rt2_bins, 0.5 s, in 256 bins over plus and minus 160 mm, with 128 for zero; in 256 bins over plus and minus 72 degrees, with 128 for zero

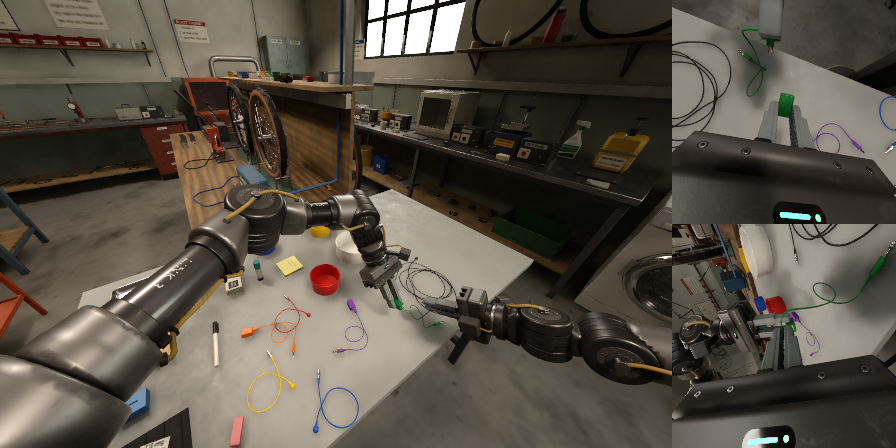R 527 -148 122, 45 79 -42, -22 -36 -91, 4. L 549 -64 86, -31 -47 -83, -80 60 -3, 17. Base. Camera 139 19 602, 81 16 -56, 19 -98 0

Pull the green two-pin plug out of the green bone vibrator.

0 124 113 132 127 128 128 255 101 131 102 150 113 93 233 128 128 128
